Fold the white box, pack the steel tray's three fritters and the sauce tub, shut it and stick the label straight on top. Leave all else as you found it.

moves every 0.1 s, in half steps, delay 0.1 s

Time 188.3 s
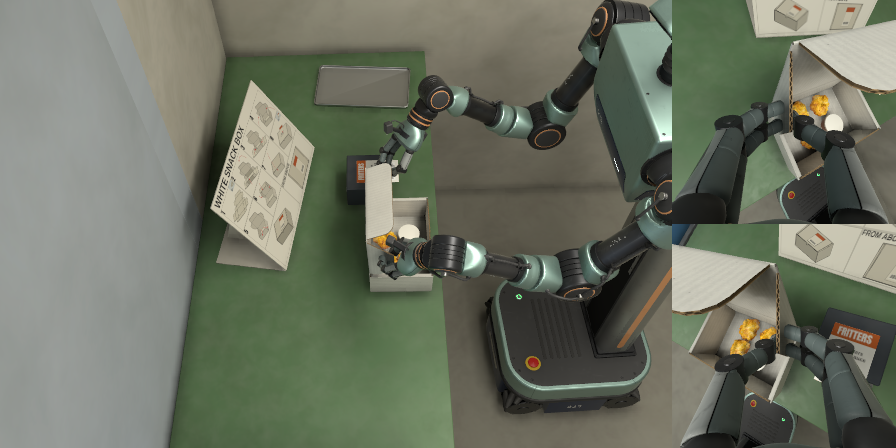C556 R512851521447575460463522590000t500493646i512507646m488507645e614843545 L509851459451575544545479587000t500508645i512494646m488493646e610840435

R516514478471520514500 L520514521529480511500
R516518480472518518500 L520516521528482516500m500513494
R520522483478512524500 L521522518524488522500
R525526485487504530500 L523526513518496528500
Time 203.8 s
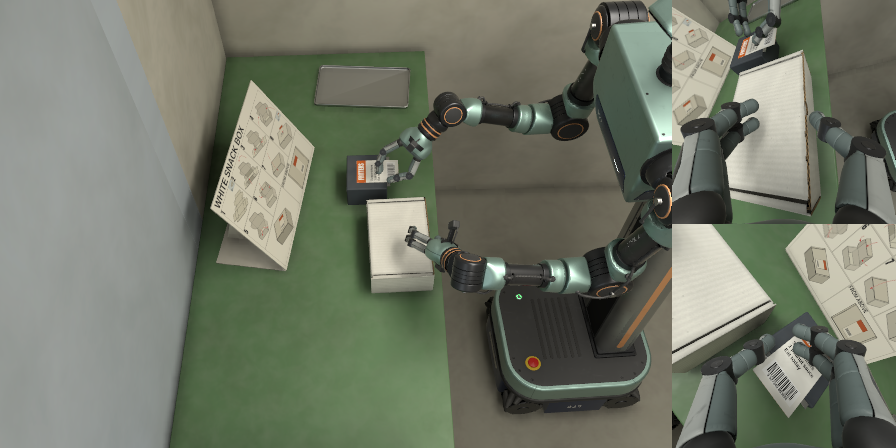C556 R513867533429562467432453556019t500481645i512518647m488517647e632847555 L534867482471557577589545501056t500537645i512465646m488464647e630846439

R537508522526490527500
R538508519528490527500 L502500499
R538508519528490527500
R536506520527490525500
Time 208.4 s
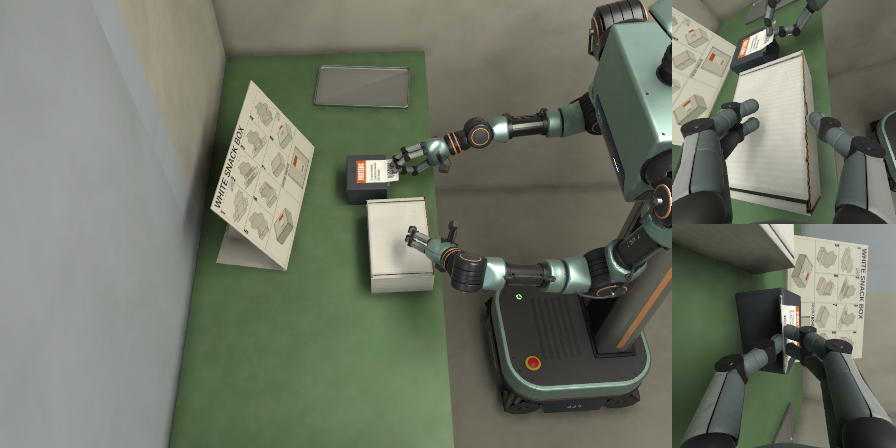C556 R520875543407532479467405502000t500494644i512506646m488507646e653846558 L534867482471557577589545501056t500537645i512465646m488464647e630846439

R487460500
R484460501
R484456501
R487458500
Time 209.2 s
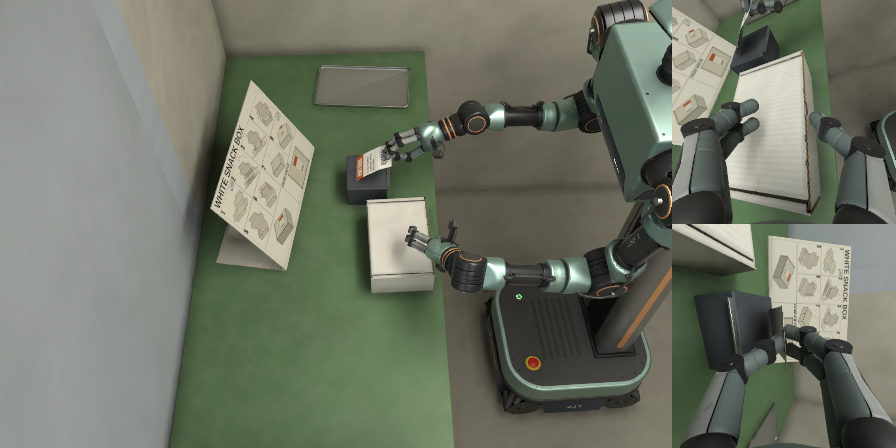C556 R515861544407532479467405501000t500494644i512506646m488507646e649846560 L534867482471557577589545501056t500537645i512465646m488464647e630846439

R497482491 L508490487496502501500
R493462479 L516480472493506504500
R491452473 L520474464494510506500
R492458475 L518476467494510506500
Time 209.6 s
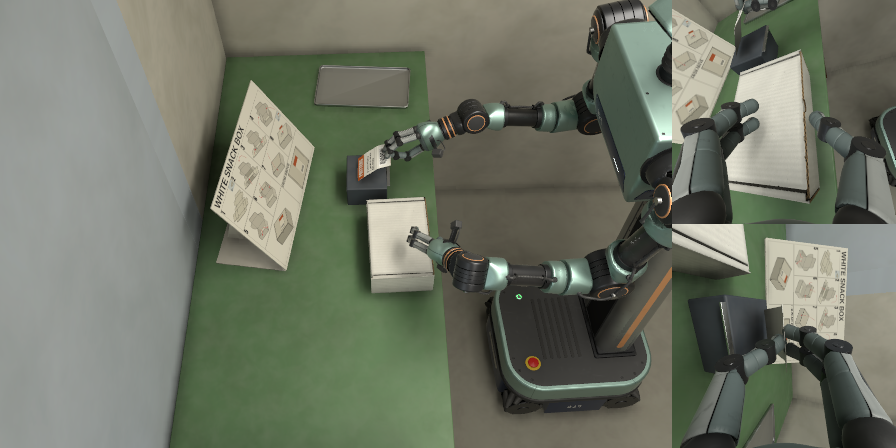C556 R514857542407531479468405502000t500494644i512506646m488507646e648847558 L535865479471558576589546498056t500537645i512465646m488464647e630846437

R495474485 L511486482
R499490496i500488494 L504496494498502501500
hold
hold
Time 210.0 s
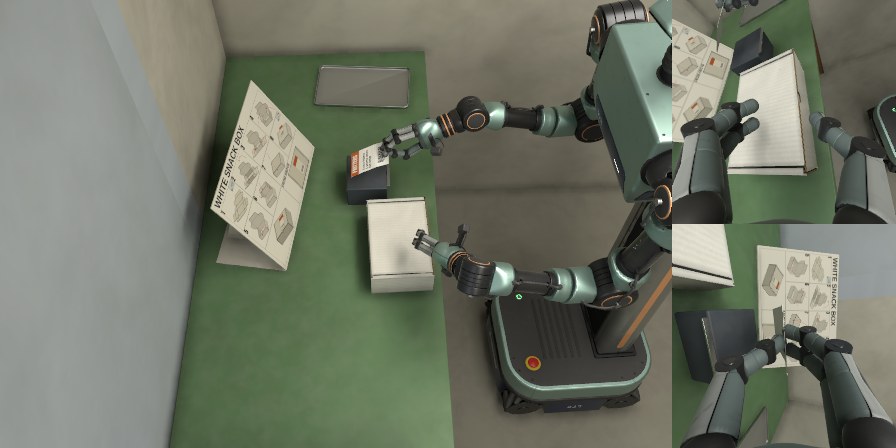C556 R513851538407532480467405501000t500494644i512506646m488507646e645847553 L538862474473560575587549492056t500537645i512465646m488464647e630846433

L502502499 B499501501
B495508504
B487520511
B478533519
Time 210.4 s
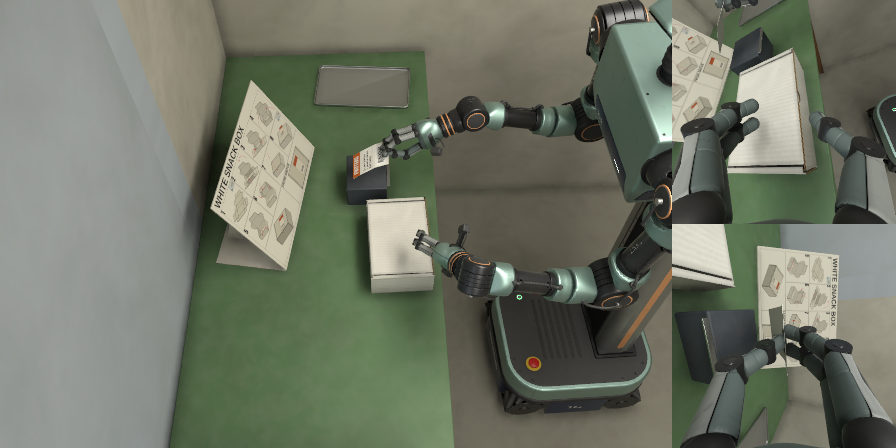C556 R513852537407532479467405502000t500494644i512506646m488507646e646847553 L538862473473560575587548493056t500537645i512465646m488464647e631846431

B471541524
B469544526
B472539523
B480529518
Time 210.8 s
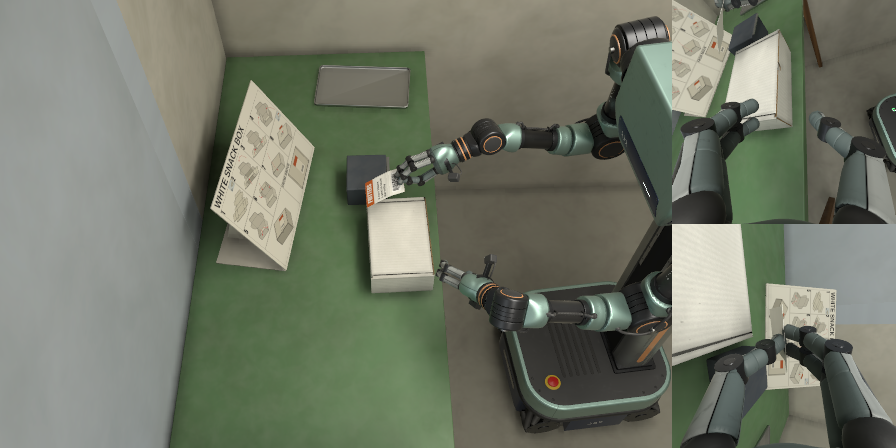C556 R523851511409531473468405499000t500494644i512506646m488507646e654847536 L552861449468560574587549498056t500537645i512465646m488464647e647846414

B489516510
R496506508
hold
hold
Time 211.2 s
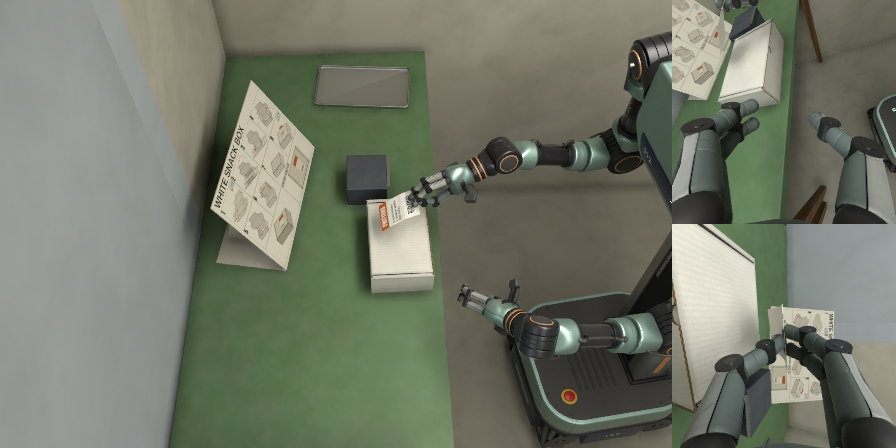C556 R529851498410531470468405498000t500494644i512506646m488507646e658847527 L560861437465560572587549502056t500537645i512465646m488464647e656846405

R502500499500498500500
R503498497
hold
hold
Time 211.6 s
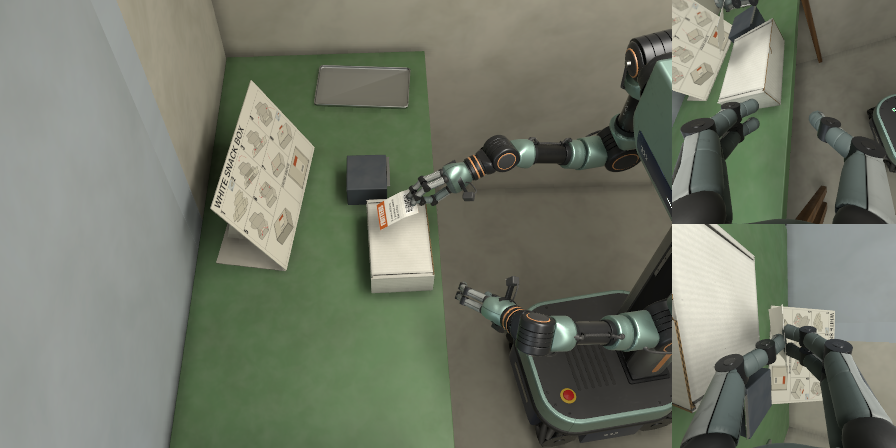C556 R528851499410532469468405498000t500494644i512506646m488507646e658847528 L559862438465560572587549501056t500537645i512465646m488464647e655846406

hold
R499514492500504500500
R496526482499506498500
R495530478501508497500
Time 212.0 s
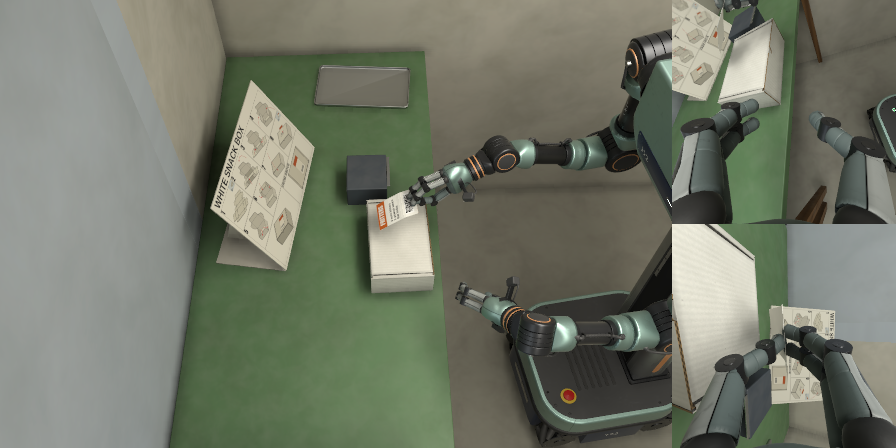C556 R528851499410532470468405498000t500494644i512506646m488507646e658847527 L559862438465560572587549501056t500537645i512465646m488464647e655846406

R496528480501508497500
R498518488
R501508496500502500500
hold
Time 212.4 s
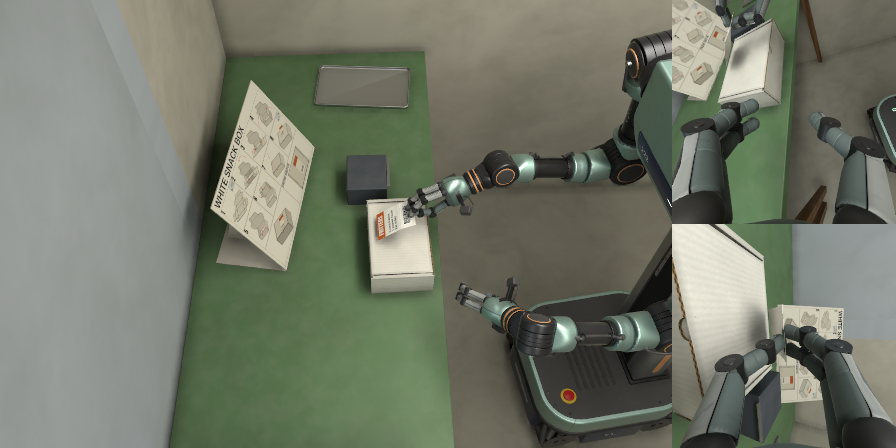C556 R527858495409533475466406499000t500494644i512506646m488507646e658847518 L559862438465560572587549501056t500537645i512465646m488464647e655846406

hold
hold
hold
hold
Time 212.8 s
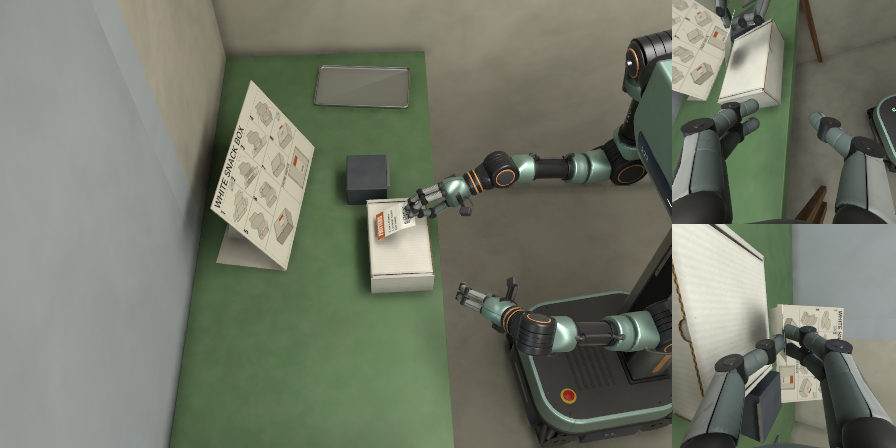C556 R527858495409533475466406500000t500494644i512506646m488507646e658847518 L559862438465560572587549501056t500537645i512465646m488464647e655846406

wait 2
R499500503
hold
Rt500512494
hold
